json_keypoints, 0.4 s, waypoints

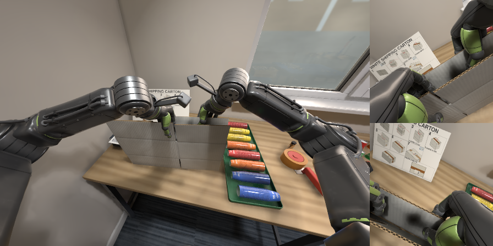R 478 -90 302, -15 35 -93, 96 -16 -22, 0, tips 17 37 122, 21 50 125, 4 49 125, -13 49 123, -27 48 109. L 456 17 318, 2 -14 -99, -98 19 -5, 34, tips 15 -23 124, 21 -71 125, 4 -71 126, -12 -72 122, -27 -74 109. Base. Head -5 38. Camera 110 -8 617, 79 -6 -61, -8 -100 0
{"right": {"points": [496.7, -131.3, 412.8, 468.8, -88.1, 304.0, 488.1, -91.2, 299.6], "thumb": [16.8, 37.4, 121.9], "index": [21.0, 49.6, 124.6], "middle": [3.8, 49.4, 124.6], "ring": [-12.6, 48.9, 123.1], "little": [-27.4, 47.8, 108.9]}, "left": {"points": [453.1, 34.4, 436.8, 429.4, 22.6, 316.7, 481.9, 12.3, 319.3], "thumb": [15.0, -22.9, 124.4], "index": [20.9, -71.4, 125.2], "middle": [3.7, -71.4, 125.6], "ring": [-12.3, -71.5, 121.6], "little": [-27.2, -73.9, 109.4]}, "base": [0.0, 0.0, 0.000], "head": [-0.082, 0.659]}

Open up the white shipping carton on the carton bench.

{"right": {"points": [503.9, -131.4, 413.7, 475.9, -88.2, 304.9, 495.1, -91.4, 300.5], "thumb": [19.4, 68.5, 105.2], "index": [18.3, 25.7, 110.3], "middle": [4.7, 42.4, 120.6], "ring": [-12.3, 47.3, 122.4], "little": [-27.2, 47.4, 108.7]}, "left": {"points": [450.9, 35.0, 425.6, 433.2, 22.1, 305.9, 473.8, 14.1, 307.9], "thumb": [15.1, -29.3, 123.9], "index": [20.8, -65.6, 125.2], "middle": [3.7, -63.7, 125.1], "ring": [-12.2, -64.1, 121.6], "little": [-27.7, -66.7, 109.4]}, "base": [0.0, -0.1, 0.000], "head": [-0.083, 0.659]}
